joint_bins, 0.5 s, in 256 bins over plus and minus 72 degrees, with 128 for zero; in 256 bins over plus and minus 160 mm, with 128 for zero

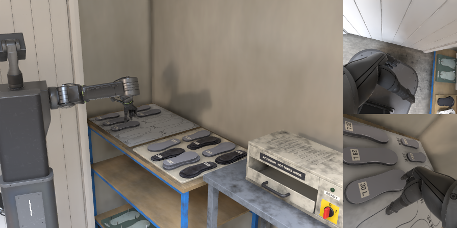R joints 60 107 -83 106 72 -46 46, 346 -574 902, -15 11 -98, 80 -57 -18, 56, tips 12 -7 104, 12 86 105, 5 37 62, -8 33 55, -18 33 50. L joints -22 3 -24 55 63 -14 30, 154 10 471, -3 -88 -48, -53 -39 75, 81, tips 13 10 103, 18 -89 104, 3 -90 105, -10 -90 102, -24 -88 86. Torso joints 713. Base. Camera -1863 -92 1804, 88 -30 -36, -32 -95 0

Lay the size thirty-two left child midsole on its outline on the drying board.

129 143 119 134 119 114 186 176 128 128 128 128 128 128 128 128 128 128 128 128 128 128 128 129 128 127 127 130 129 127 255 128 128 128 128 128 128 128 128 128 128 128 128 128 128 128 129 128 128 128
